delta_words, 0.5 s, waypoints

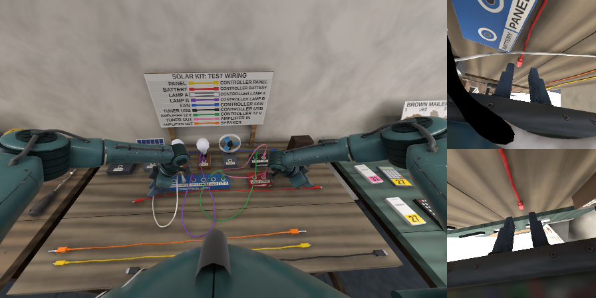R 346 511 373, 76 64 6, -8 0 100, 25. L -282 510 331, -62 76 -17, 25 0 -97, 25. Base. Camera 568, 0 66 75, 100 0 0

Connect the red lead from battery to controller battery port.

R right 55 down 29 away 4 cw 2 L left 55 down 28 near 15 ccw 1
